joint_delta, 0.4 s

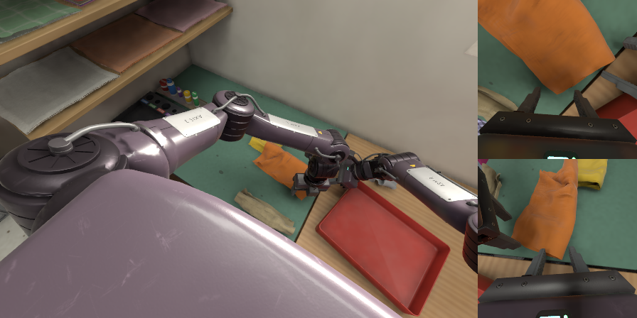R joints 72 11 -126 39 -26 46 -139, 581 -55 44, -11 58 -81, 98 20 0, 46. L joints 65 4 -98 62 -69 -17 -2, 469 -14 41, -1 -1 -100, 54 -84 0, 66. Torso joints 851. Base. Head 35 59. Camera 113 37 746, 41 29 -86, 57 -82 0

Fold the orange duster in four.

R460451477411521532505500 L481486487459528504473500 B500500500
